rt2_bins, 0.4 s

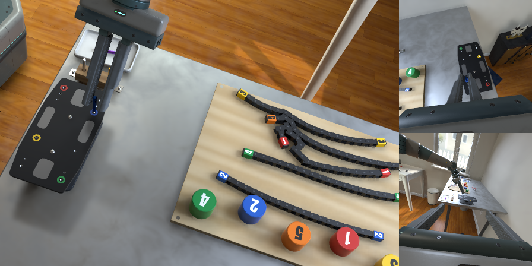R 596 -64 243, 65 70 -30, 75 -65 12, 128. L 904 299 84, 45 -36 -82, -62 -79 0, 15. Camera 1411 152 839, -45 32 -83, 31 93 19

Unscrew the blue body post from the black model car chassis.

0 128 128 128 128 128 128 0 127 128 128 128 127 161 255
